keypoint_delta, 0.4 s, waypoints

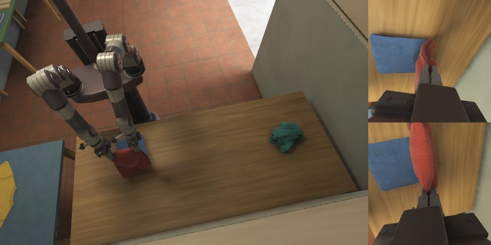R -488 1041 311, 18 95 -25, 29 -29 -91, 8. L -346 1041 352, 1 95 -31, 30 -30 -91, 7. Base. Camera 2073, -7 90 44, 100 7 0

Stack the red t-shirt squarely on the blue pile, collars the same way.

R483526545506496487503496495 L486525544503496493505496485 B500500500
